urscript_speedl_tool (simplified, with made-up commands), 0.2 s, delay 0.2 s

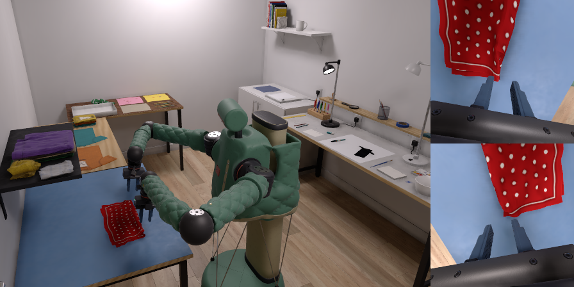R -459 983 1642, -15 99 -7, -91 -16 -38, 34. L -336 984 1362, -15 99 -6, 91 16 38, 31. Base. Camera 1065, 0 40 92, 100 0 0

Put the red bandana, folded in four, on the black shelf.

right: speedl(in_tool([0.049, 0.008, -0.032, 0.11, -0.04, 0.55]), a=5)
right: rq_move(158)
left: speedl(in_tool([0.001, -0.066, -0.028, -0.17, 0.07, 0.53]), a=5)
left: rq_move(159)
set_base([0.000, 0.000, 0.00])
